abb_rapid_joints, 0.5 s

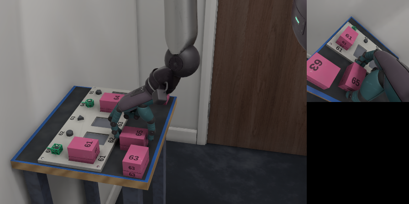R joints 1 76 12 109 15 -43 -16, 483 77 30, 0 0 -100, 100 1 0, 68, tips 15 5 124, 24 89 125, 7 89 126, -10 40 66, -21 39 60. Torso joints 888. Base. Camera 260 761 572, 21 -82 -53, -97 -24 -1
MoveAbsJ [1.0,75.8,11.5,109.1,14.6,-43.1,-16.3], vmax, fine, tool0;
g_MoveTo 68.5;
Set_thumb [15.4,5.3,124.4];
Set_index [24.0,88.7,125.4];
Set_middle [6.6,88.9,125.5];
Set_ring [-9.8,40.0,65.8];
Set_little [-21.5,38.7,59.6];
Set_torso [888.0];
Set_base [0.0,0.0,0.0];

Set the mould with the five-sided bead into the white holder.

MoveAbsJ [0.7,79.4,11.1,106.1,13.6,-43.7,-15.8], vmax, fine, tool0;
g_MoveTo 58.0;
Set_thumb [15.4,10.3,124.4];
Set_index [24.0,83.7,125.4];
Set_middle [6.6,83.9,125.5];
Set_ring [-9.8,39.9,65.8];
Set_little [-21.3,38.7,59.6];
